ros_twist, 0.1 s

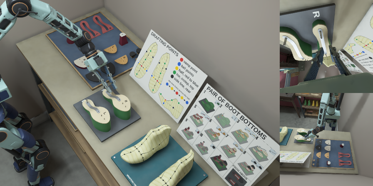R 528 -353 108, 7 -72 -69, 99 10 0, 24. Base. Camera 8 -1260 1323, 39 50 -77, 79 -61 1

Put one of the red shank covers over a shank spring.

twist: {linear: {x: 0.050, y: 0.133, z: 0.020}, angular: {x: 0.17, y: 0.07, z: 0.71}}
gripper: {position: 0.024}
cmd_vel: {linear: {x: 0.000, y: 0.000}, angular: {z: 0.00}}
